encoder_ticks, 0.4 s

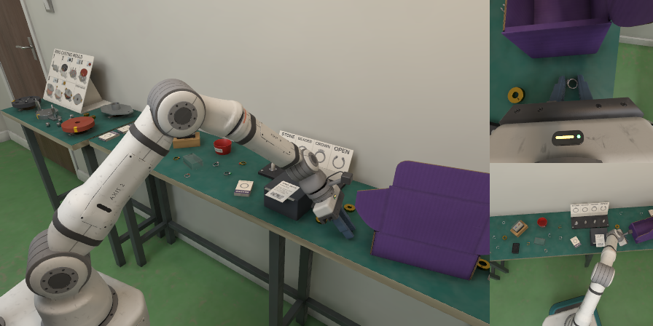R joints 38 40 91 -56 34 -88, 531 -504 816, 4 -62 -78, -100 -6 0, 23. Torso joints 352. Base. Camera -222 -592 1442, 77 41 -50, 45 -89 -3
2483,2503,3085,1410,2439,1048,23,352,0,0,2048

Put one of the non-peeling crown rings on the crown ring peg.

2483,2497,3084,1420,2443,1035,21,352,0,0,2048
